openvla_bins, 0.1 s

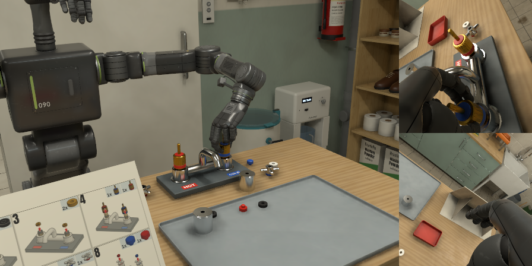R -280 -276 965, 3 94 34, 47 29 -84, 96, tips 15 -12 123, 21 106 124, 4 106 125, -13 107 122, -28 104 102. L 75 40 1238, 4 93 36, 71 -28 65, 27, tips 16 -26 124, 24 -68 125, 6 -68 125, -10 -40 61, -21 -40 55. Camera 1402, -4 -94 -34

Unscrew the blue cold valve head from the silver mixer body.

128 128 128 128 128 128 255 128 128 128 128 128 128 128 128 128 128 128 128 128 128 128 128 128 128 127 95 116 31 128 130 128 128 128 128 128 128 128 128 128 127 128 128 127
